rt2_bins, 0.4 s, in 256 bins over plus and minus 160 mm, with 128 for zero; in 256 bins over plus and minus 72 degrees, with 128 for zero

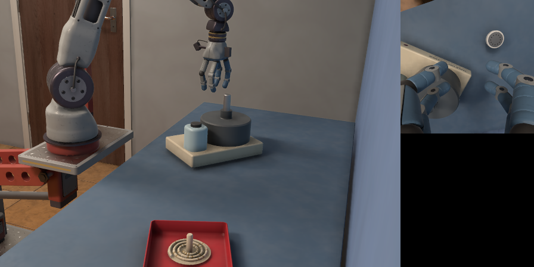R 665 320 180, 0 0 -100, 23 97 0, 56, tips 18 -36 146, 18 36 146, -18 36 146, -18 -36 146. Camera 1111 -1124 551, -30 89 -34, 94 34 4

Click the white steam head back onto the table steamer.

0 115 183 85 127 128 128 141 128 128 128 128 128 128 128 128 128 128 128 128
